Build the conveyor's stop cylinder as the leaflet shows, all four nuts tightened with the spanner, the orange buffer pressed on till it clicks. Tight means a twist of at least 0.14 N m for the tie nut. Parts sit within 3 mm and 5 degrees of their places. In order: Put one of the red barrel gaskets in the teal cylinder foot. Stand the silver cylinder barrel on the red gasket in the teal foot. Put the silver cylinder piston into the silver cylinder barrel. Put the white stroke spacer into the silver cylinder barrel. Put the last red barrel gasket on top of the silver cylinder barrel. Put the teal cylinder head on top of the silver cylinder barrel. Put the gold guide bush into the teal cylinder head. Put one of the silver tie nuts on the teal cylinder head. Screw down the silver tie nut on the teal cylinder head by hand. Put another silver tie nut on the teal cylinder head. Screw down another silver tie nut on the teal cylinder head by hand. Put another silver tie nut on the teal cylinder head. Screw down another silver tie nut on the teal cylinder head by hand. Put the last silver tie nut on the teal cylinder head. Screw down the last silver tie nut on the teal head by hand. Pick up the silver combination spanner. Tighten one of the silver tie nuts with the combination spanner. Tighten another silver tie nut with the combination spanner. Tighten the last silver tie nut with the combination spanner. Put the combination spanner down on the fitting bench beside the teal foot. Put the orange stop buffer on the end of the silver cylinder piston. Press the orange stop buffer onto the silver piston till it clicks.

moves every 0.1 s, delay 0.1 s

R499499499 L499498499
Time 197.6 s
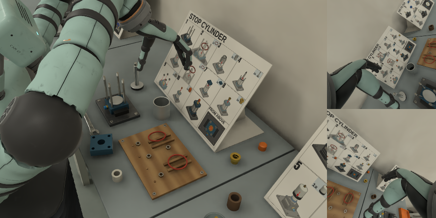C540 R499588389500600500599500513081t513490603i518589604m503589605e461564315 L465595467500600500401500487081t513510603i518411604m503410605e409593517

B500500505
B498499518
B497497534
R497497499 L497498499 B496496549
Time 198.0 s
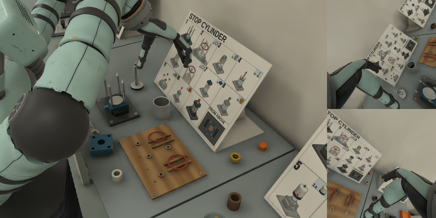C540 R498588396500600500598500518081t513490603i518589604m503589605e464564320 L460595472500600500402500481081t513510603i518411604m503410605e401593518

B495495559
B495495564
B495495563
B495496557
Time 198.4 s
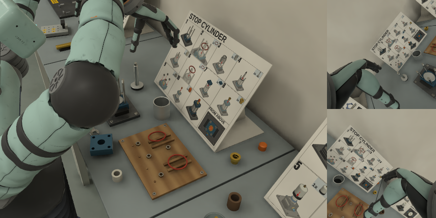C540 R492588417500600500593500537081t513490603i518589604m503589605e473564336 L439595484500600500407500463081t513510603i518411604m503410605e373593519

B496497547
B497497533
B498499516
hold
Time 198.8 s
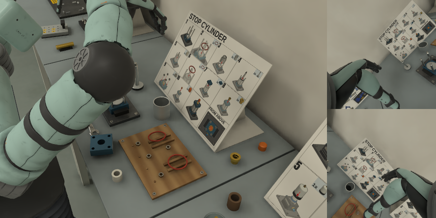C540 R486588428500600500589500546081t513490603i518589604m503589605e476564346 L427595490500600500411500454081t513510603i518411604m503410605e358593517

hold
hold
hold
hold
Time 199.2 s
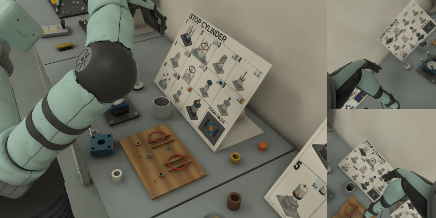C540 R487588428500600500589500546081t513490603i518589604m503589605e476564346 L428595490500600500411500454081t513510603i518411604m503410605e358593517

R500499498 L499499498
R500500499e502499501 L500500499e499498500
R500500499e502496500 Le495494499
Re501492499 Le491489498
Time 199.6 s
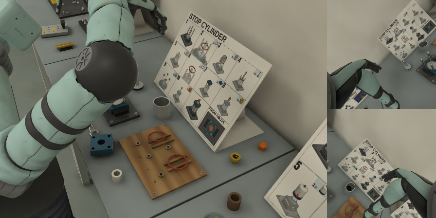C540 R487588428500600500589500546081t513490603i518589604m503589605e476563345 L428595490500600500411500454081t513510603i518411604m503410605e357591517

R499500498e502491498 Le489486498
Re502489498 Le488483497
Re501489499 Le488483497
Re501490499 Le489484497
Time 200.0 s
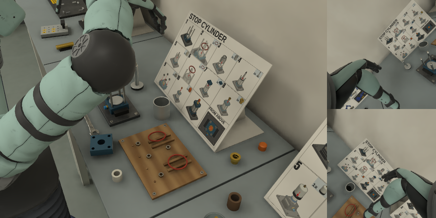C540 R486588428500600500589500546081t513490603i518589604m503589605e476558344 L428595490500600500411500454081t513510603i518411604m503410605e351584515

R500499499e500491499 L500499498e492485497
Re500492499 Le494488498
R499498498e500495500 L499497499e497492499
R499498498e500498500 Le499496500
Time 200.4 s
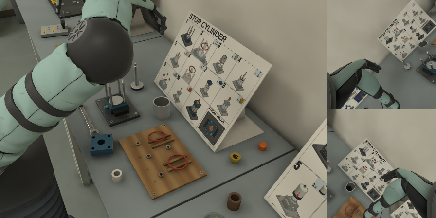C540 R486588428500600500589500546081t513490603i518589604m503589605e476553343 L428595490500600500411500454081t513510603i518411604m503410605e347578514

hold
L500498499
hold
hold
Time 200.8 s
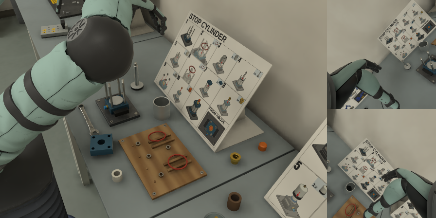C540 R487588428500600500589500546081t513490603i518589604m503589605e476554343 L428595490500600500411500454081t513510603i518411604m503410605e347578514

hold
L499498498
R498500499501500502500
R495503499502500506500e502502499
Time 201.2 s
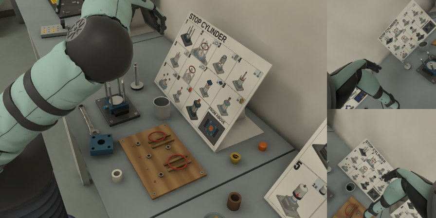C540 R486588428499600500589501546081t513490603i518589604m503589605e476554343 L428595490500600500411500454081t513510603i518411604m503410605e347578514

R491506499504501510500e502502496
R488507499505501513500e503504495
R484508500506502517500e504506494
R481508500508504521500e505507492
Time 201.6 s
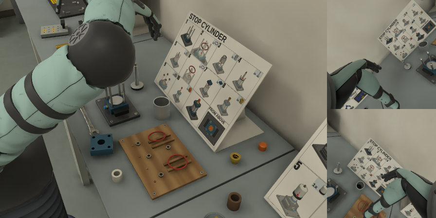C540 R480592429479597508588515545081t513490603i518589604m503590605e477555341 L428595490500600500411500454081t513510603i518411604m503410605e347578514

R477507501509505525500e505507489
R474504501511507528500e505508488
R472500502511510533500e505509487
R472494503512512538500e505510486
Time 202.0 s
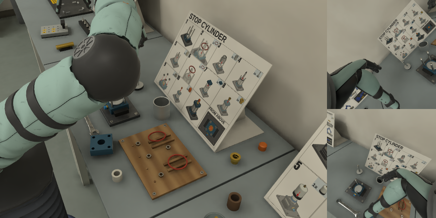C540 R466594431438573529577550539081t513490603i518589604m503590605e479558335 L428595490500600500411500454081t513510603i518411604m503410605e347578514

R474487504512515541500e504509484
R479480504511519545500e505512483
R486473504510522549500e504512481
R497468504509525552500e503512481
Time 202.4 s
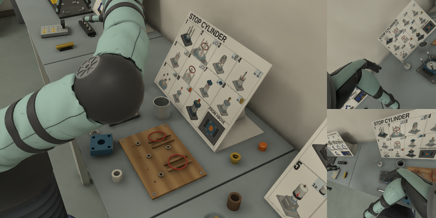C540 R458585434420522556545583532081t513490603i518589604m503590605e480562327 L428595490500600500411500454081t513510603i518411604m503410605e346578514

R509466504507528555500e503514480
R522468503505530557500e502514480
R536473500503531559500e501513480
R547482495502532561500e500514478
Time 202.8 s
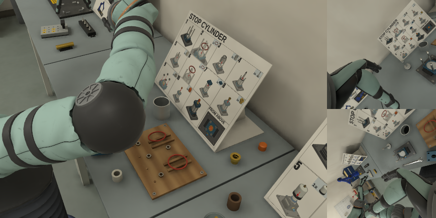C540 R472568437473457586471589535081t513490603i518589604m503590605e481567319 L428595490500600500411500454081t513510603i518411604m503410605e346578514

R555494489500533562500e498512479
R559508483497533563500
R558521478496533562500
R553534472495532561500
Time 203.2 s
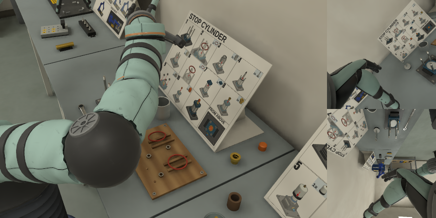C540 R500575429555476580430539560081t513490603i518589604m503590605e479571309 L428595489500600500411500454081t513510603i518411604m503410605e346578514

R544544467494531559500e494508482
R532551463494531557500e495511483
R519556461492529555500e494508484
R507555460492527551500e493505486
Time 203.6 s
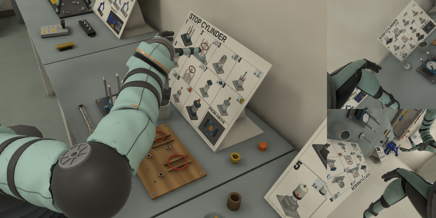C540 R513598414578536551447495585081t513490603i518589604m503590605e476575301 L428595489500600500411500454081t513510603i518411604m503410605e347578514

R496551461491525547500e493504487
R488546463491523544500e494504490
R481539467491520540500e495504491
R477533470491518535500
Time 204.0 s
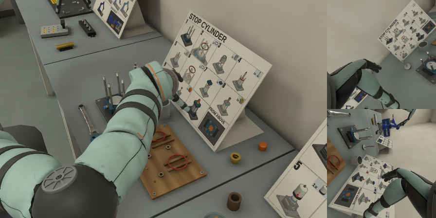C540 R508621396548586519489484598081t513490603i518589604m503590605e472577295 L428595489500600500411500454081t513510603i518411604m503410605e347578514

R477526474492515531500
R478519478493512526500
R479513483494510521500
R483509487495507516500
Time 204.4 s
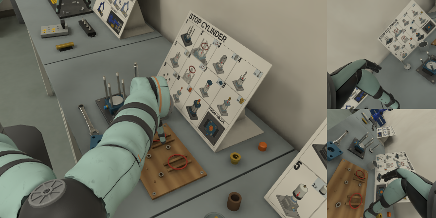C540 R497631386512599504514495599081t513490603i518589604m503590605e470578292 L428595489500600500411500454081t513510603i518411604m503410605e347578514

R488505491497505512500
R493502495498503507500
R497500498
hold
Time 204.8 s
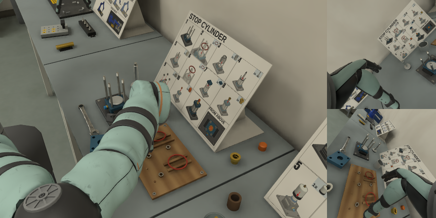C540 R494633383500600500519500598081t513490603i518589604m503590605e469578291 L428595489500600500411500454081t513510603i518411604m503410605e347578514

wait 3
R498497499
hold
hold
R499498500
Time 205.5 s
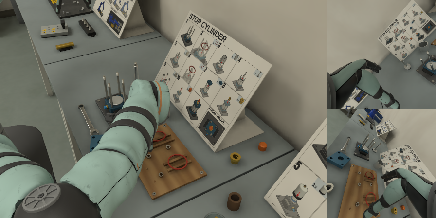C540 R493633383500600500519500598081t513490603i518589604m503590605e469578291 L428595489500600500411500454081t513510603i518411604m503410605e347578514

hold
hold
hold
Ri501500500
Ri502500500m501500500
Rm502500500
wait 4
R502503501500499500500t500502501i500495501m500498500
R507509503500498500500t500507501i500492501m500492500
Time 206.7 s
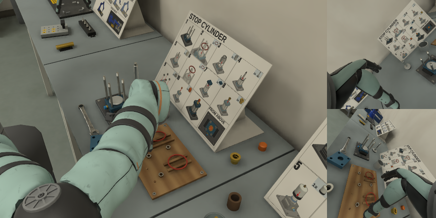C540 R493633383500600500518500598081t513490603i520589604m505590605e469578291 L428595489500600500411500454081t513510603i518411604m503410605e347578514

R513518507500496500500t500508501m500490500
R519526510500494500500t500505501i500495500m500495500
R523531512500493500500m500496500
R524535513500492500500t500502500
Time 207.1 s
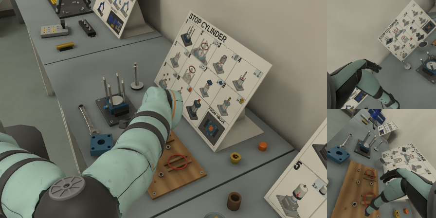C540 R502645388499600500510501600071t513496605i520580605m505581605e477583298 L428595489500600500411500454081t513510603i518411604m503410605e347578514

R520536511501492499500
R513534507501493499500
R506524503500495499500t500501499
R501514500t500504501i500497501m500497500
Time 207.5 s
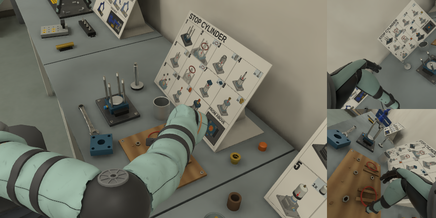C540 R508659391499600500500500600068t513498605i520579605m505579605e483591305 L428595489500600500411500454081t513510603i518411604m503410605e346578514

R499506499500499499500t500501500i501500500m500499500
Rm500501500
Rm500501500
Rm500501500
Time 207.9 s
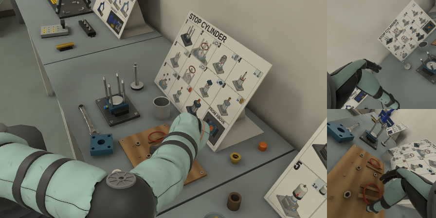C540 R509661391500600500498500600067t513500605i520579605m505579605e483592306 L428595489500600500411500454081t513510603i518411604m503410605e346578514

R499499500
R499502500501500500500
R499506500
R499509500
R499511500
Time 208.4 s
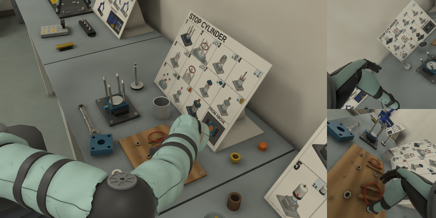C540 R509664392499600500498500600067t513500605i520579605m505579605e484594306 L428595489500600500411500454081t513510603i518411604m503410605e346578514

R500509500
R499506499
R499503499
hold
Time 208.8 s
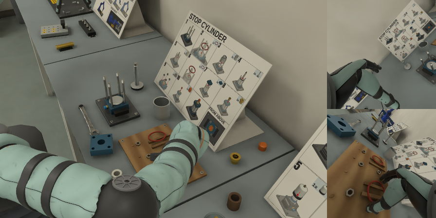C540 R509668392499600500498500600067t513500605i521579605m505579605e484596307 L428595489500600500411500454081t513510603i518411604m503410605e346578514

hold
Rt500503500i499497500m500497500
Rt500505500i499495500m500495500
Ri500495500m500495500
Rt500505500i500495500m500495500
Rt500505500i500495500m500495500
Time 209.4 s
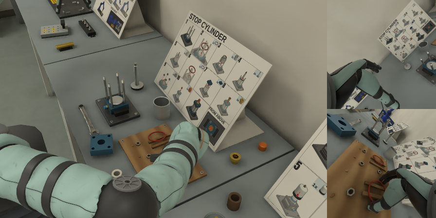C540 R509668392500600500498500600058t513504605i520574605m505574605e484596307 L428595489500600500411500454081t513510603i518411604m503410605e346578514

Ri500495500m500495500
Rt500499500i500495500m500495500
Rt500502500i500499500m500499500
Rt500503500
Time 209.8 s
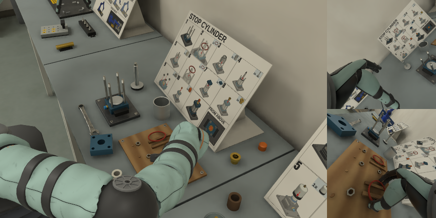C540 R509668392500600500498500600053t513504605i520570605m505570605e484596307 L428595489500600500411500454081t513510603i518411604m503410605e346578514

hold
Rt500505500
hold
hold
R499493500
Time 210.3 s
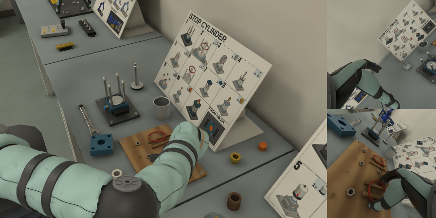C540 R509668392500600500498500600053t513506604i520571605m505572605e484596307 L428595489500600500411500454081t513510603i518411604m503410605e346578514

R498486500
R496478502500505500500
R493472507500510501500
R485471518500513501500e501477510
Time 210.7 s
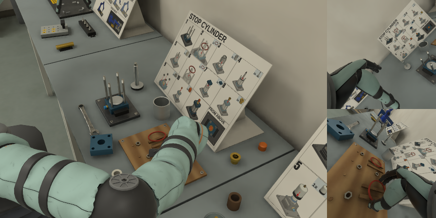C540 R508661393500600500503500600053t513506604i520571605m505572605e483591306 L428595489500600500411500454081t513510603i518411604m503410605e346578514

R477473528500515500500
R473476534500516500500
R471478536500516500500
R470480536500516501500
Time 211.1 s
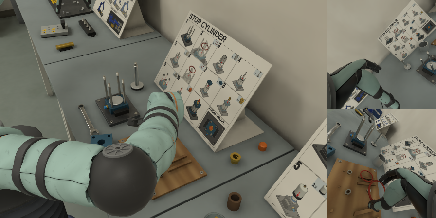C540 R498650405499600500526500597053t513506604i520571605m505572605e485580316 L428595489500600500411500454081t513510603i518411604m503410605e347578514

R470480536501516501500
R470479536501516500500
R470479535501516500500
R470480535500516501500
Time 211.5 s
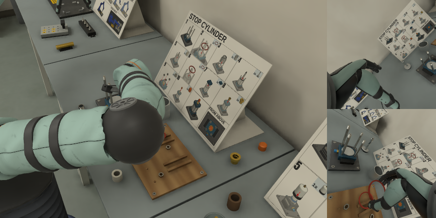C540 R484641424499600501551500586053t513506604i520571605m505572605e487573334 L428595489500600500411500454081t513510603i518411604m503410605e347578514

R471480536500515501500
R471481536501515500500
R470483535501516500500
R469487536500516500500
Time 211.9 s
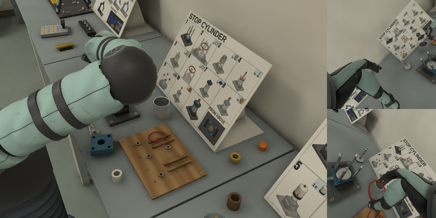C540 R473634439499600501568500574053t513506604i520571605m505572605e481564357 L428595490500600500411500454081t513510603i518411604m503410605e347578514

R469493536500516500500
R474499532501514500500
R480504524501512500500
R489508512501507500500
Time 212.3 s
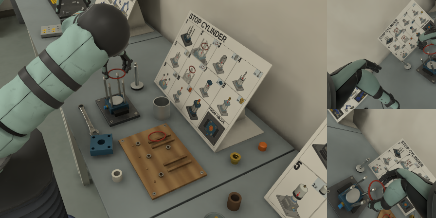C540 R460633455499600501584501554053t513506604i520571605m505572605e468560378 L428595490500600500411500454081t513510603i518411604m503410605e347578514

R496510502501503500500
R500506498
R500501498
hold
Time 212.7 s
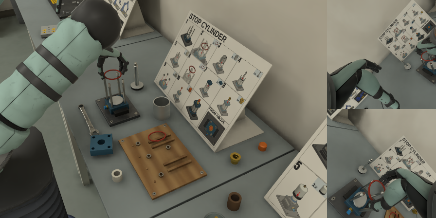C540 R459636456499600501586500552053t513506604i520571605m505572605e468561381 L428595490500600500411500454081t513510603i518411604m503410605e347578514

hold
R499502499
R499505498
R500507498
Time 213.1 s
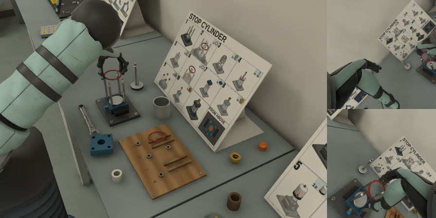C540 R459637456499600501586500552053t513506604i520571605m505572605e468562381 L428595490500600500411500454081t513510603i518411604m503410605e347578514

R500508498
R499512498
R499517498
R500520499
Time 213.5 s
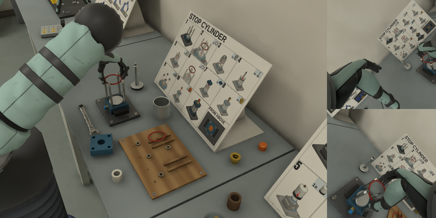C540 R459642456499600501586500552053t513506604i520571605m505572605e469565383 L428595490500600500411500454081t513510603i518411604m503410605e347578514

R500521499e500512509
R499521499
R499520499
R500519498
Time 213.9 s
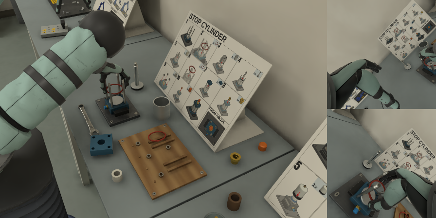C540 R459653456499600501586500552053t513506604i520571605m505572605e469570387 L428595490500600500411500454081t513510603i518411604m503410605e347578514

R500518498
R499514499
R499508499
hold
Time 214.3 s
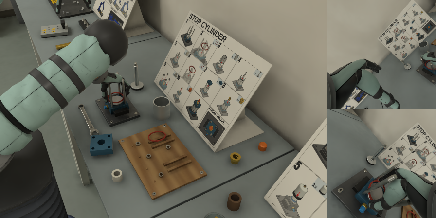C540 R459660456499600501586500552053t513506604i520571605m505572605e469575389 L428595490500600500411500454081t513510603i518411604m503410605e347578514

R500499498
R500499498
hold
hold
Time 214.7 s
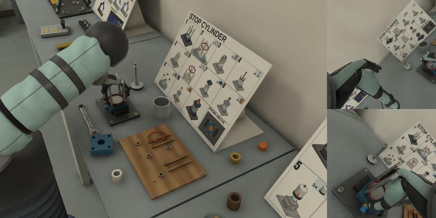C540 R459661456499600501586500552053t513506604i520571605m505572605e469575388 L428595490500600500411500454081t513510603i518411604m503410605e347578514

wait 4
Rt501501500
Rt500501500i500499500m500499500
Rt500499500i500501500m500501500
Rt500498500i500502500m500502500
Rt500497500i500503500m500503500
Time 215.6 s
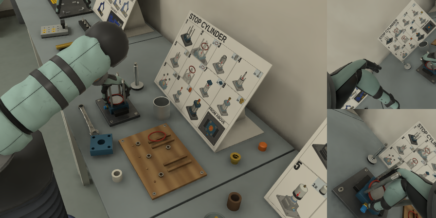C540 R459661456499600501586500552055t513505604i520572605m505573605e469575388 L428595490500600500411500454081t513510603i518411604m503410605e347578514

Rt500497500i500504500m500504500
Rt500497500i500504500m500504500
hold
hold
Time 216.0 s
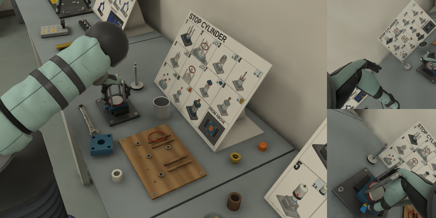C540 R459661456499600501586500552062t513502605i520577605m505577605e469575388 L428595490500600500411500454081t513510603i518411604m503410605e347578514

hold
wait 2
R499492498t500495500i500505500m500504500
R499485498
R500479498m500504500
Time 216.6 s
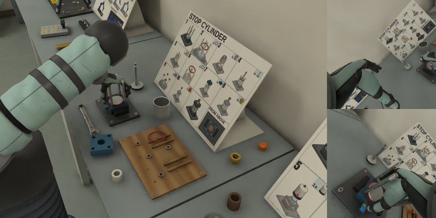C540 R459657456499600502586500552071t513498605i520581605m505580606e469573388 L428595490500600500411500454081t513510603i518411604m503410605e347578514

R500475499
R499474499
R500474499
R500473499
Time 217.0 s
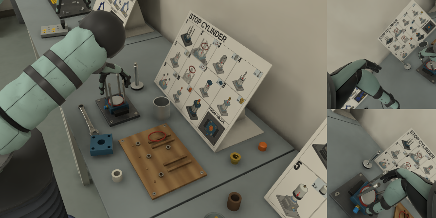C540 R459647456499600502586500552072t513497604i520582605m505582605e468566384 L428595490500600500411500454081t513510603i518411604m503410605e347578514

R500473498
R499473498
R500471499
R503466498500501500500
